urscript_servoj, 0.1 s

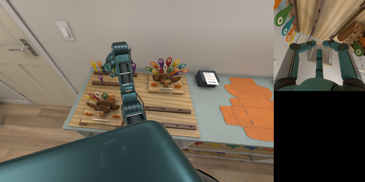R joints -87 50 88 4 -92 -139, 30 594 182, -47 20 -86, -49 -87 6, 22, tips 0 -19 152, 17 10 152, -17 10 152. Torso joints 621. Base. Head 73 54. Camera 52 71 657, 17 57 -80, 96 -29 0
servoj([-1.5247, 0.8762, 1.5322, 0.0767, -1.6144, -2.4332])
rq_move(217)
set_thumb([0.000, -0.019, 0.152])
set_index([0.017, 0.010, 0.152])
set_middle([-0.017, 0.010, 0.152])
set_torso([0.621])
set_base([0.000, 0.000, 0.0000])
set_head([1.2804, 0.9351])

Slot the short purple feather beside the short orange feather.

servoj([-1.6361, 1.0228, 1.2181, -0.1222, -1.4902, -2.4649])
set_base([0.000, 0.000, 0.0001])
